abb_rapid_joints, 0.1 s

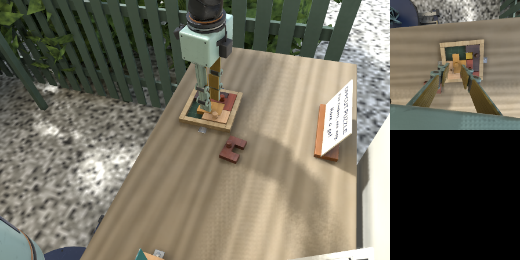R joints 36 42 110 0 28 66, 621 -431 80, 1 0 -100, 98 -22 1, 40. Torso joints 147. Camera 32 -636 675, 59 27 -76, 33 -94 -7
MoveAbsJ [36.2,41.7,109.8,0.3,28.0,66.0], vmax, fine, tool0;
g_MoveTo 39.7;
Set_torso [147.3];

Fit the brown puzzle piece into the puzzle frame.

MoveAbsJ [39.2,40.9,110.8,0.4,28.3,52.1], vmax, fine, tool0;
